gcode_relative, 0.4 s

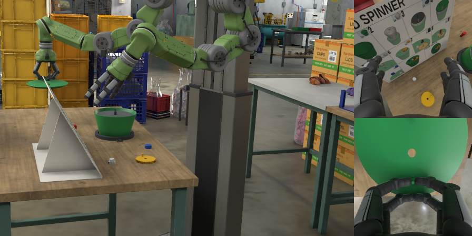R 364 -659 167, 1 1 -100, 92 -39 0, 4, tips 18 -10 130, 18 11 130, -18 6 129, -18 -6 129. L 536 51 239, 35 -46 -81, -82 -57 -4, 126, tips 18 74 147, 18 -74 147, -18 -74 147, -18 74 147. Base. Camera 1474 1451 572, -66 -71 -23, -74 67 5

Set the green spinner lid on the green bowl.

T1 G91 G1 X-0.1 Y0.4 Z0.5 A0.0 B0.0 C0.0 S0.0
T2 G91 G1 X0.1 Y-0.3 Z0.0
M100 (base) -26.8 99.5 -0.1
